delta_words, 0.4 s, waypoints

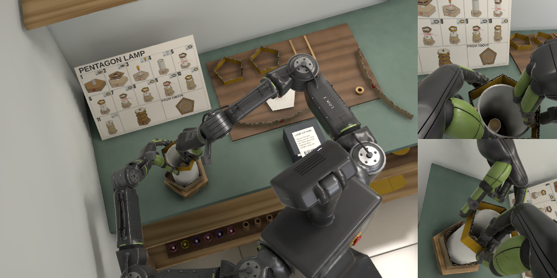R -199 1535 734, 4 100 -4, -98 4 19, 0, tips 15 38 124, 24 55 125, 6 52 125, -10 43 56, -22 42 51. L -267 1547 743, 66 74 14, 29 -8 -95, 96, tips 15 10 124, 24 -103 125, 6 -104 125, -10 -40 66, -21 -39 59. Base. Camera 1740, -8 88 46, 100 9 0

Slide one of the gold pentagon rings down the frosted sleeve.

R right 0 tipaway 0 close 1t500508498i499497499m500495498r500500500l501499501 L left 1 close 18t500493501i500508501m500509500r500500499l500500500 B500500500
